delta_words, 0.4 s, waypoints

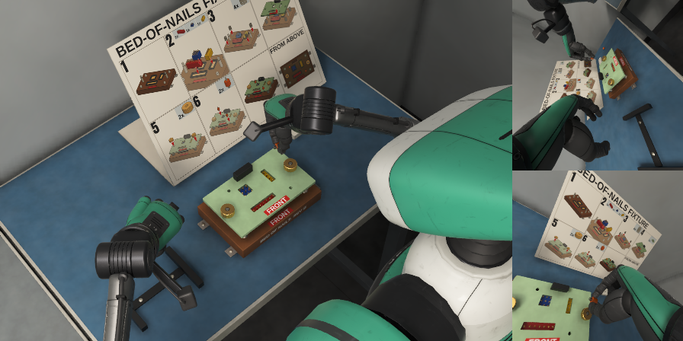R 26 1025 844, -2 100 3, -38 -3 93, 2, tips 15 33 125, 17 55 125, 6 45 63, -10 43 56, -22 42 51. L -184 1016 629, -33 90 29, -55 7 -83, 46, tips 15 -17 124, 24 -78 126, 6 -78 126, -10 -40 66, -22 -39 60. Camera 1156, -1 80 61, 100 1 0

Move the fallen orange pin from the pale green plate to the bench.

R right 34 down 8 away 25 cw 18 close 2t502511497i501490497m500499500r500500500l500500500 L right 0t500501500i500500500m500500500r500500500l500500500
